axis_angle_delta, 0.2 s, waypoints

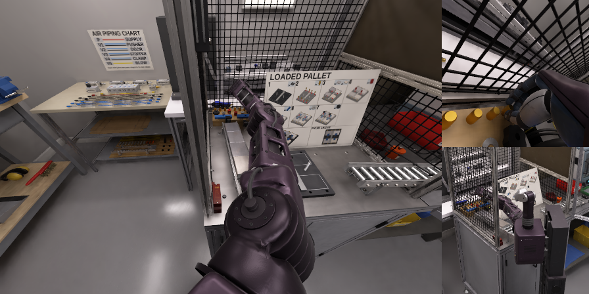R 322 -797 58, -5 -27 -96, -18 -95 27, 5, tips 12 29 104, 20 48 105, 5 45 105, -8 36 48, -18 34 44. Base. Head -60 43. Camera 92 -76 449, 36 -63 -68, -87 -50 0

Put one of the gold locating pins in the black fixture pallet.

position: 0.4 0.6 2.3; rotation: 0.26 0.10 0.96 0.8; gripper: 0.0; thumb: 0.1 0.8 -0.3; index: -0.1 -0.5 -0.1; middle: 0.0 -0.2 -0.1; ring: -0.1 0.0 -0.1; little: 0.0 0.1 -0.1
base: 0.0 0.0 0.0
